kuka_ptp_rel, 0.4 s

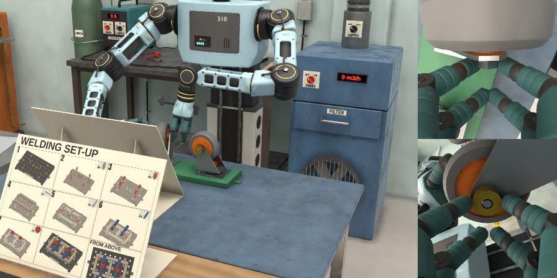R joints 41 37 -74 55 -24 92 -96, 389 -114 914, -37 93 4, -44 -14 -89, 26, tips 18 -21 131, 19 21 132, -19 10 131, -19 -7 131. L joints 55 24 -80 108 -122 85 -85, 377 -11 906, 4 -17 -99, -97 -25 0, 13, tips 19 15 131, 19 -14 130, -19 -4 130, -19 7 130. Torso joints 770. Base. Camera 1913 783 1495, -86 -38 -33, -41 91 1

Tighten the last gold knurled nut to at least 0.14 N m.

R: PTP_REL {A1 0.15, A2 -0.28, A3 -0.28, A4 -0.51, A5 0.40, A6 0.26, A7 1.85}
R: GRIP(6.1)
R: SET_thumb({thumb_x 0.0, thumb_y 17.7, thumb_z -6.9})
R: SET_index({index_x 0.0, index_y -28.6, index_z -12.9})
R: SET_middle({middle_x 0.0, middle_y -28.1, middle_z -13.8})
R: SET_ring({ring_x 0.0, ring_y 22.2, ring_z -14.9})
L: GRIP(0.0)
